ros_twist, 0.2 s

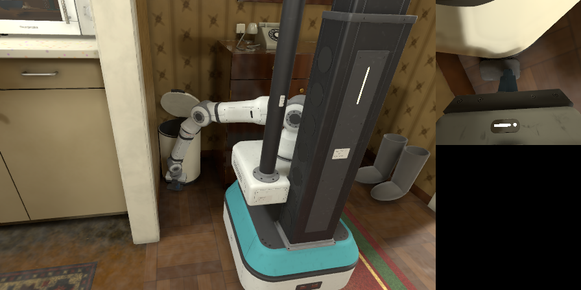R 478 440 34, 32 -6 -94, -29 -96 -4, 0. Camera -738 451 1010, 85 -17 -50, -17 -98 4

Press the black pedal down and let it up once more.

twist: {linear: {x: 0.001, y: 0.000, z: -0.014}, angular: {x: 0.00, y: 0.00, z: 0.00}}
gripper: {position: 0.001}
